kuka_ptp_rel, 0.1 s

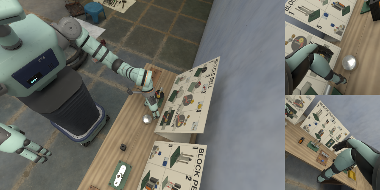R joints 118 81 -59 118 -126 117 -154, 458 -194 346, 0 0 -100, 100 0 0, 81, tips 13 -10 103, 18 89 104, 3 90 105. L joints 57 23 -5 89 67 -113 39, 637 173 76, 0 1 -100, -93 38 0, 72, tips 13 3 104, 18 -81 105, 3 -82 105. Torso joints 177. Base. Camera 708 -102 751, -20 43 -88, 84 54 7

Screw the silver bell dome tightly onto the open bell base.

L: PTP_REL {A1 -0.28, A2 -1.58, A3 -1.21, A4 -0.25, A5 -4.35, A6 -0.17, A7 5.34}
L: GRIP(72.1)
